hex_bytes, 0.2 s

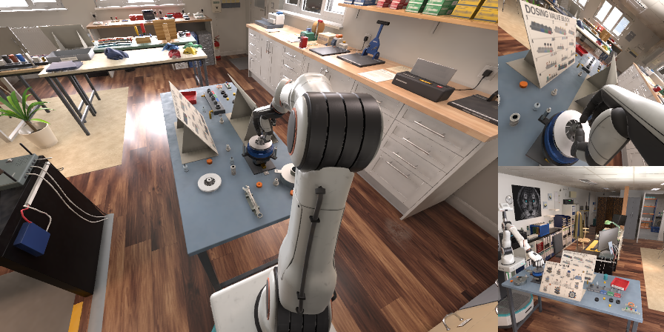R 58 534 718, 0 100 0, -40 1 92, 5, tips 24 48 154, 25 85 157, 9 62 105, -14 57 94, -31 56 84. Base. Head -22 45. Camera 689, 0 71 71, 100 0 0

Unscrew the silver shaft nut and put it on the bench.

8017F47F880C804A1FF73800800800800800800800800800800800800800800800800800800800800
